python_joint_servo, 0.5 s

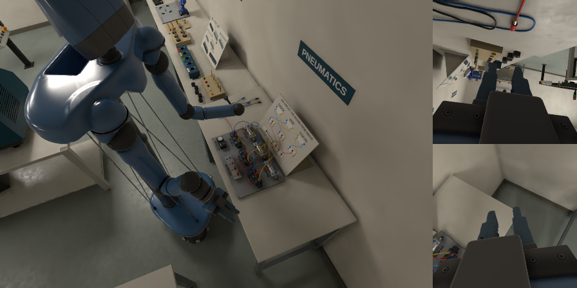R joints 20 5 140 0 -95 0, 504 -372 1217, 72 -26 -65, -34 -94 0, 26. L joints 18 5 81 -49 -103 -72, 334 467 921, -49 61 -62, -77 -63 -2, 26. Torso joints 816. Base. Camera 576 -658 2134, -17 55 -82, 98 16 -10
right.servo_j([0.356, 0.091, 2.442, 0.006, -1.664, -0.002])
right.gripper.move(0.026)
left.servo_j([0.306, 0.083, 1.410, -0.852, -1.803, -1.255])
left.gripper.move(0.026)
torso.move(0.816)
base.move(0.000, 0.000, 0.000)

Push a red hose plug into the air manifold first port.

right.servo_j([0.358, 0.090, 2.444, 0.006, -1.664, -0.002])
left.servo_j([0.330, 0.137, 1.072, -0.881, -1.626, -1.074])
